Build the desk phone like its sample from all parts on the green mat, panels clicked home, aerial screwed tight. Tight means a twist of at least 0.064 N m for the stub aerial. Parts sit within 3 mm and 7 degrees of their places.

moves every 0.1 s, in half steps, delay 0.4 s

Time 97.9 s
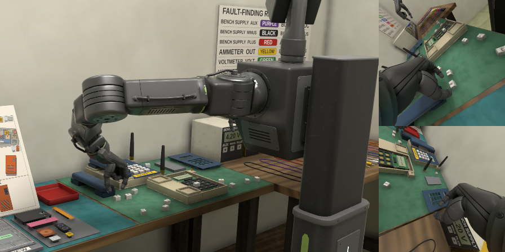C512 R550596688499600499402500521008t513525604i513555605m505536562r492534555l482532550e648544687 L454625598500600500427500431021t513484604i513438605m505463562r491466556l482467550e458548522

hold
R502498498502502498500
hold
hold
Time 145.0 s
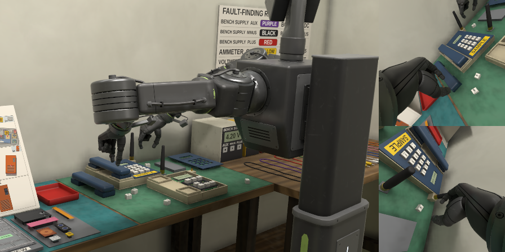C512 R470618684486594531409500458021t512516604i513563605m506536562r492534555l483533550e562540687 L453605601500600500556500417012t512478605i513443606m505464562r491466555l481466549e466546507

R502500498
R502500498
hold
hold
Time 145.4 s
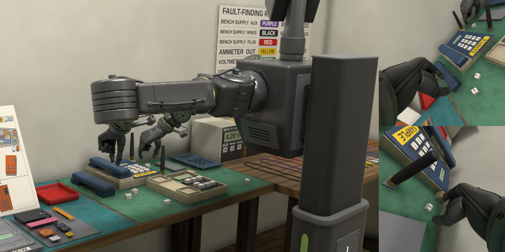C512 R470624684485594531409500458021t512516604i513563605m506536562r492534555l483533550e561545686 L453605601500600500555500417012t512478605i513443606m505464562r491466555l481466549e466546507

R506512491t500505500i500496500e502522502 Le497500504
R505524485i500497500e506538503
R505534485t501507499i501494499m500500498r500500498l500500498 Le497498504
R503532492500500500500t500503500i500497500m499500500r500500501l500499500
R505522497t500504500i500497500m500500501l500500501
R504512499i500497501m500500501l500500501
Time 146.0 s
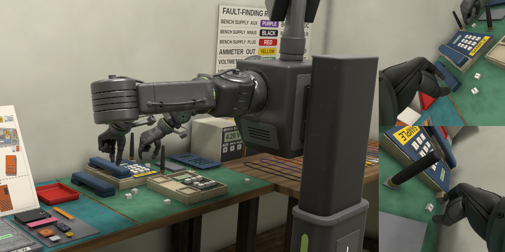C512 R470626683486594531409500458018t512518605i513561605m506536562r492534555l483533550e561545686 L453605601500600500556500417012t512478605i513443606m505464562r491466555l481466549e466546507

Rt500503500i500496500
Rt500504500i500496500
Rt500504500i500495500
Rt500504500i500495500
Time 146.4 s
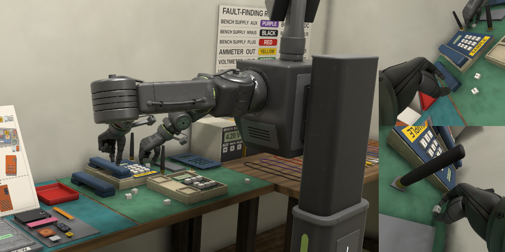C512 R470631682486594531409500458010t513523604i513557605m505536562r492534555l482533550e561551686 L453605601500600500556500417012t512478605i513443606m505464562r491466555l481466549e466546507

Rt500503499i500497499r500500499
R504496499t500505498i501495498m500500498r500500497l500500498
R504480499m500500497
R504458499t500508498i501493498
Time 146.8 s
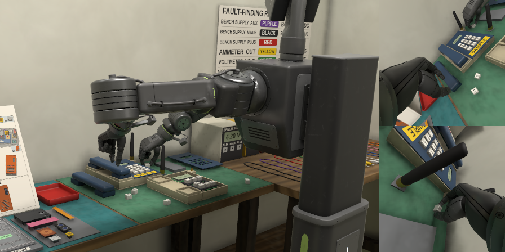C512 R470631682486594531409500458006t513526605i513553606m505536562r492534556l482533550e561551686 L453605601500600500556500417012t512478605i513443606m505464562r491466555l481466549e466546507

R513434494498506500500m500500497r500500498l501500498
R525424486496514501500r500500498
R541438477492536501500
R554460471487558504500m500500498r500501498l500501498
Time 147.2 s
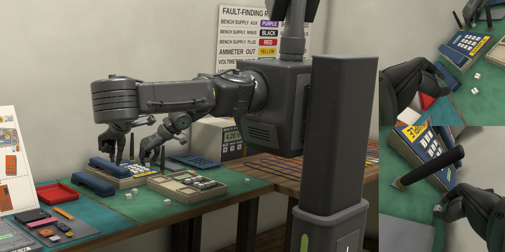C512 R470629682486594531409500458005t513527604i513553605m505536560r492534553l482533548e561551686 L453606601500600500555500417012t512478605i513443606m505464562r491466555l481466549e466546507

R561482467483574505500
R563490467482580507500
R563494467482580507500
R563496465482580507500e511530504
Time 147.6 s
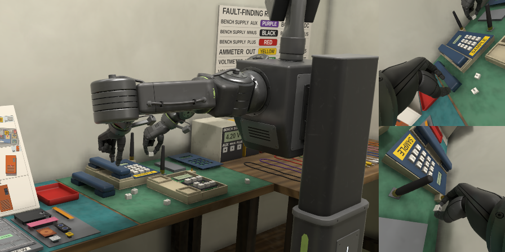C512 R475619680489595530405499469005t512527604i513553605m505537558r492534551l483533547e565544689 L453605601500600500555500417012t512478605i513443606m505464562r491466555l481466549e466546507

R564498463483582505500e504526501
R564500461483582505500e487508494
R565500459483582503500e476488489
R563500457483580503500e461464483
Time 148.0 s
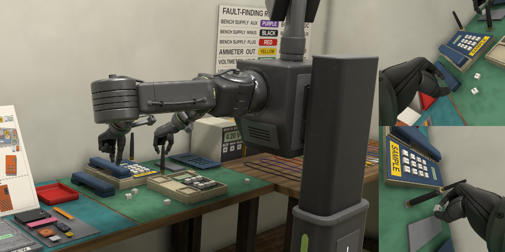C512 R485617674498597523401495513005t512527604i513553605m506537556r492535550l482534545e572548693 L453605601500600500555500417012t512478605i513443606m505464562r491466555l481466549e466546507

R560500452483580503500t502507498e443436469
R556502449484580501500e426410452
R553500447489582494500e406392426
R551500446494582487500e403392409
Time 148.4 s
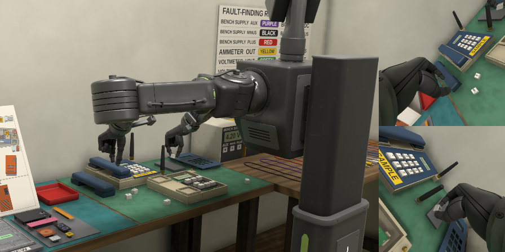C512 R495617667503599513418495557005t512527604i513553605m506537556r492535550l482534545e572550692 L453605601500600500556500417012t512478605i513443606m505464562r491466555l481466549e466547507

R549498444497584481500e405410397
R545498441498582479500e417432397
R542498439498582477500e429454401
R538500436498582477500e440468407
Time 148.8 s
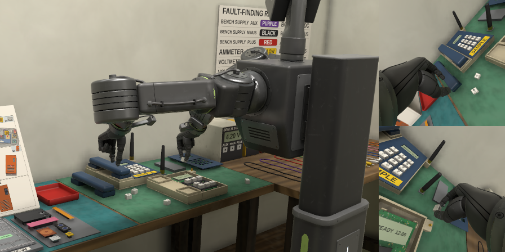C512 R504617659505600502451501587005t513527604i513553605m506537556r492535550l482534545e562538686 L453606601500600500556500417012t512478605i513443606m505464562r491466555l481466549e466546507

R537500434496582477500e449480415
R535500431496582479500e457488425
R533500431495582481500t500507498e465492435
R531500431495582481500e471502446
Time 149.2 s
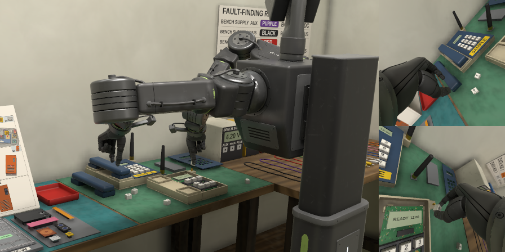C512 R511617649515599496496505600004t513527604i513553605m506537556r492535550l482534545e548525670 L453606601500600500556500417012t512478605i513443606m505464562r491466555l481466549e466546507

R531502432495580481500e477508459
R530506438495574483500e482516474
R523514451496554487500e486526489
R516522468e490532500
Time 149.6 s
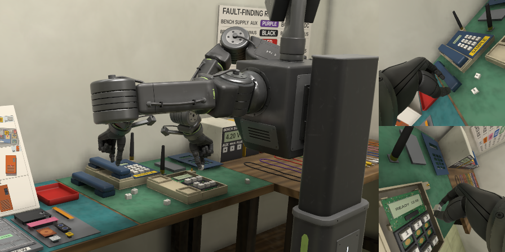C512 R517617638522597486541504591004t513527604i513553605m506537556r492535550l482534545e541522657 L453605601500600500556500417012t512478605i513443606m505464562r491466555l481466549e466546507

R510528481497512495500e491536504
R506530491498504498500e493538507
R503522496e495528505
Re498514502
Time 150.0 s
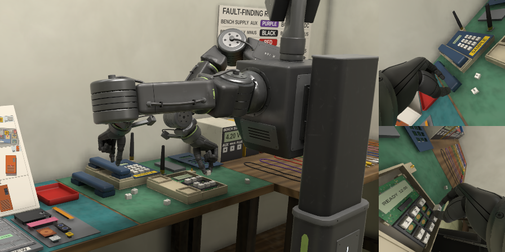C512 R521619628522594476573500569004t513527604i513553605m506537556r492535550l482534545e538523652 L453605601500600500556500417012t512478605i513443606m505464562r491466555l481466549e466546507

hold
hold
hold
hold
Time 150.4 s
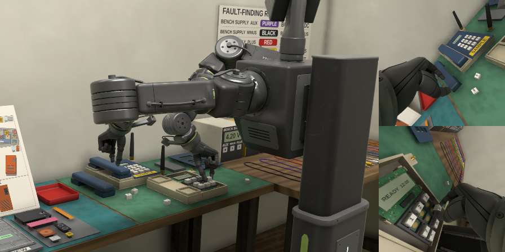C512 R522623627523594475575499566004t513527604i513553605m506537556r492535550l482534545e536529653 L453605601500600500556500417012t512478605i513443606m505464562r491466555l481466549e466546507

hold
R502500500500500502500 L511504508500520500500t501504500i500496500
R500502498 L519512518500542500500t501506500i500494500
R500506498 L525522527500564500500t500505500
R500510500t500505499i501494499 L529530530500576500500
R502508500t500502500i500498500 L531532532500580500500
Rt500499500i500501500e498506500 L533534532502582500500e472490550
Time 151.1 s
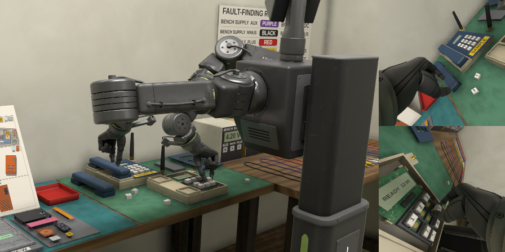C512 R522623627523594475575500566004t513527604i513553605m506537556r492535550l482534545e536529653 L453606601500600500554500416014t512479605i513442606m505464562r491466555l481466549e466546507

Rt500499500 L532532534502582500500
Rt500498500i500502500 L533534532502582500500
Rt500498500i500502500 L529538530502578500500
R502496500t500498500i500502500 L525544527502570500500
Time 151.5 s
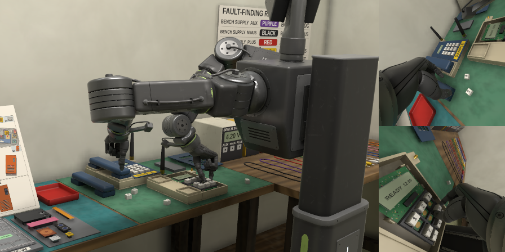C512 R522625627522594474575500566005t513527605i513553606m506537556r492535550l482534545e536530653 L457610606500600499517499401021t513484605i513437606m505464562r491466555l481466549e463546511

R504476503t500498500m500500502r500500502l500500501 L519548520502548500500
R508452512500496502500t500498500m500500504r500498503l500499502e513458505 L514550511
R523438541499476508500m500500504l500498503e535440533 L509536504
R540438570499452516500m500500504r500499503e557438566
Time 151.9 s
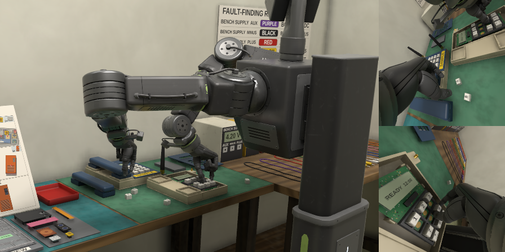C512 R522625627522594474575500566008t513525605i513555606m506537556r492535550l482534545e536530653 L462616611500600500471500404021t513484605i513437606m505464562r491466555l481466549e458545521

R553446597498432522500m500500502l500500501e580446596
R559454611497422526500m500500502l500500501e592432586
R560458615499418526500r500500501e603422572
R560458615499416526500l500500501e619426571
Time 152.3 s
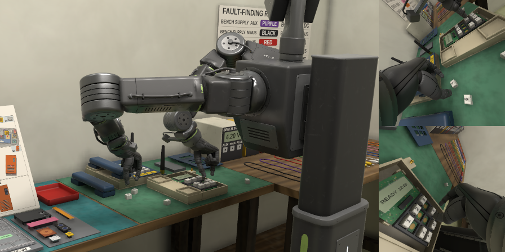C512 R522619629522594475573501569011t513522605i513557606m506536560r492533552l482533547e538525654 L464624614500600500452500412021t513484605i513437606m505464562r491466555l481466549e456548528

R562458615500416524500e641438575
R564458616500416522500r500501501l500501501
R564460618502416521500e687470575
R564460616505416517500e719504579
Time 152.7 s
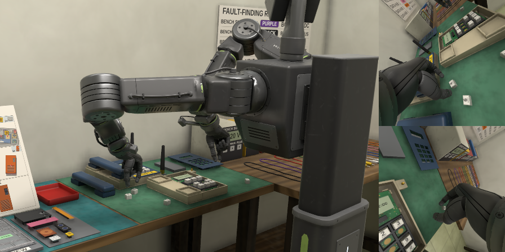C512 R531611646517597481538511592011t513522605i513557606m506536562r492533555l482532549e552513669 L464625614500600500452500412021t513484605i513437606m505464562r491466555l481466549e456548528

R564460616507414518500e761554575
R564460616509416516500e795612557
R564462616511418516500e800658519
R563464611509422516500e765678476
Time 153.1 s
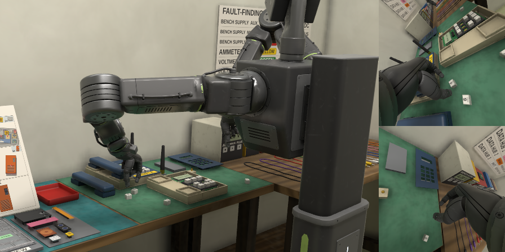C512 R540604666511599488490513599011t513522605i513557606m506536562r492534556l482533550e578504681 L464625614500600501452500412021t513484605i513437606m505464562r491466555l481466549e456548528

R554472593510434514500e698658453
R539478572508450510500e626620454
R523486543507470505500
R510494520504486503500
